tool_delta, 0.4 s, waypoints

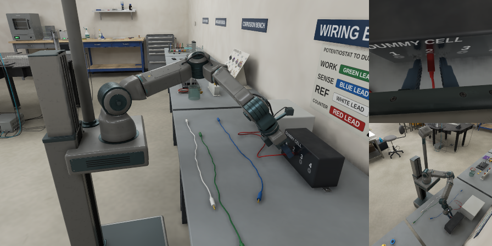R 379 465 800, 62 78 6, 9 0 -100, 29. Base. Camera 1375, 0 40 92, 100 1 0

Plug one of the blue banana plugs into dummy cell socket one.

R500500488501500500501 B500500500
